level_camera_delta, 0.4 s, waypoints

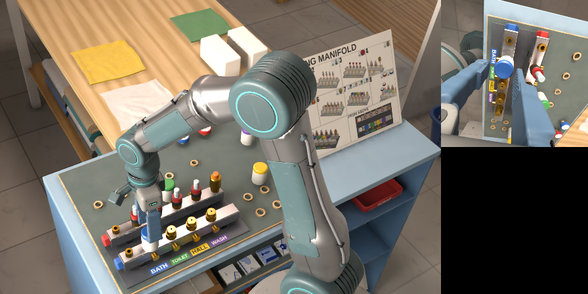R -120 1045 802, 0 100 0, -43 1 90, 47. Base. Camera 1172, 4 70 71, 100 -5 0

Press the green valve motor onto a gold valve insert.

R505481553500452500503 B500500500
